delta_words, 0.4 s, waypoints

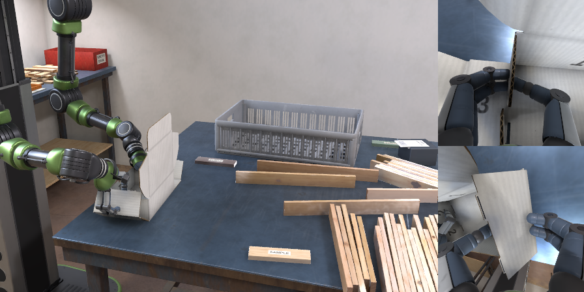R -303 644 1275, 24 92 30, -34 37 -86, 48, tips 0 -32 129, 12 31 131, -12 36 131. L -199 697 1529, 70 69 -19, -25 -1 -97, 0, tips 0 6 127, 12 -9 129, -12 -9 131. Base. Camera 717, 0 34 94, 100 1 0

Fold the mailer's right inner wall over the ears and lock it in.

R right 14 up 38 away 48 tipaway 3 cw 5 tipright 2 close 4t500500500i500499500m500491499 L left 1 down 9 tipnear 1 tipright 1t500488491i500512495m500513492 B500500500
